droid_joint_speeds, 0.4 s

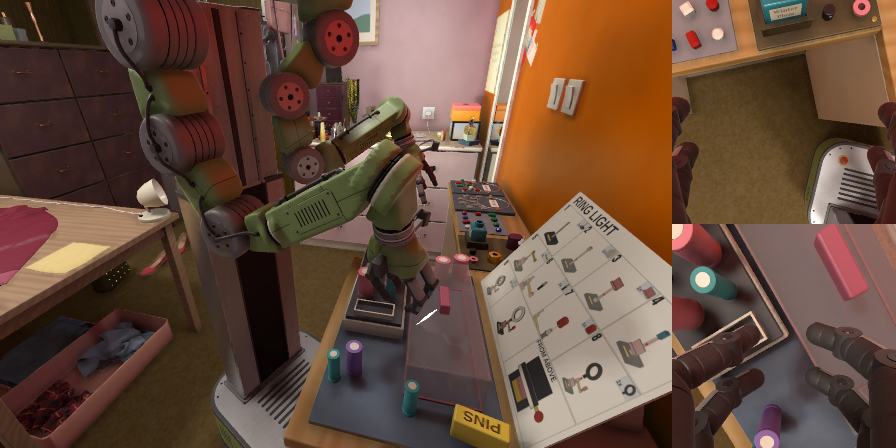R joints -14 1 18 102 86 -155 93, 440 -32 130, 0 31 -95, 100 -6 -2, 31, tips 18 -24 147, 18 24 147, -18 24 146, -18 -23 146. L joints 66 -47 46 118 61 -123 84, 265 411 150, 40 12 -91, 21 -98 -4, 126, tips 18 74 147, 18 -74 147, -18 -74 147, -18 74 147. Torso joints 752. Base. Camera 640 -443 495, -58 68 -45, 77 64 -3

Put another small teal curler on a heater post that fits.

[0.27, 0.22, 0.09, -0.45, -0.30, -0.13, -0.31, 0.75, 0.000, 0.000, 0.000, 0.000, 0.000, 0.000, 0.000, 0.000, 0.000, 0.000, 0.000, 0.000, 0.00, 0.10, -0.17, 0.07, 0.01, -0.01, 0.01, 0.00, 0.000, 0.000, 0.000, 0.000, 0.000, 0.000, 0.000, 0.000, 0.000, 0.000, 0.000, 0.000, 0.012, 0.000, 0.000, 0.000]
